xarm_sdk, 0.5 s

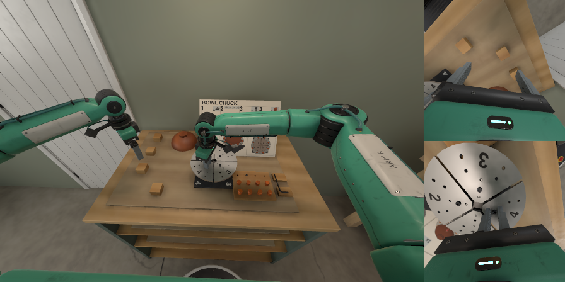R 539 38 113, 0 1 -100, -94 35 0, 16. L 546 342 186, -1 0 -100, 70 71 0, 104. Base. Camera 140 5 604, 75 3 -66, 3 -100 0
right.set_servo_cartesian([539.4, 37.9, 113.0, 179.9, 0.3, -110.4])
right.set_gripper_position(126)
left.set_servo_cartesian([545.5, 342.1, 186.4, -179.8, -0.3, 135.6])
left.set_gripper_position(806)
base.move(0.0, 0.0, 0.0)

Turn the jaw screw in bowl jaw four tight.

right.set_servo_cartesian([539.5, 37.9, 113.1, 179.9, 0.2, -117.5])
right.set_gripper_position(2)
left.set_servo_cartesian([545.7, 342.2, 186.2, -179.9, -0.4, 135.6])
base.move(0.0, 0.1, 0.0)
